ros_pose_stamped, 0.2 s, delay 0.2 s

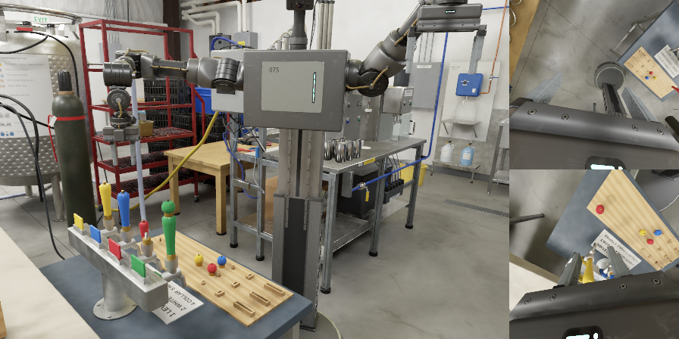R 377 -518 360, 1 0 -100, -44 90 0, 48. L 492 396 672, 0 0 -100, 0 -100 0, 110. Base. Camera 1350 267 655, -92 -30 -26, -31 95 1
right_pose: {position: {x: 0.3770, y: -0.5181, z: 0.3603}, orientation: {x: -0.228, y: 0.974, z: 0.001, w: 0.005}}
right_gripper: {position: 0.0477}
left_pose: {position: {x: 0.4923, y: 0.3959, z: 0.6715}, orientation: {x: 1.000, y: 0.000, z: 0.000, w: 0.000}}
left_gripper: {position: 0.1100}
base: {forward: 0.0000, left: 0.0000, turn_left: 0.000}

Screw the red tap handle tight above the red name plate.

right_pose: {position: {x: 0.3259, y: -0.5121, z: 0.2621}, orientation: {x: -0.600, y: 0.800, z: 0.000, w: 0.003}}
left_pose: {position: {x: 0.4932, y: 0.3969, z: 0.6710}, orientation: {x: 1.000, y: 0.000, z: 0.000, w: 0.000}}
base: {forward: 0.0001, left: 0.0000, turn_left: 0.000}
